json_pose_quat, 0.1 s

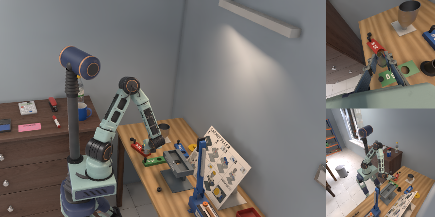R 370 238 875, 6 74 -67, 100 -8 0, 27. Base. Camera -209 -1370 2099, 33 81 -48, 94 -33 9
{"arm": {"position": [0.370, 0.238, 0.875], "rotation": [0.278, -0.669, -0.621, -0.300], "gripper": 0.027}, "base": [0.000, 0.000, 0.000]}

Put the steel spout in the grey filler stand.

{"arm": {"position": [0.368, 0.260, 0.890], "rotation": [0.225, -0.667, -0.674, -0.226], "gripper": 0.013}}
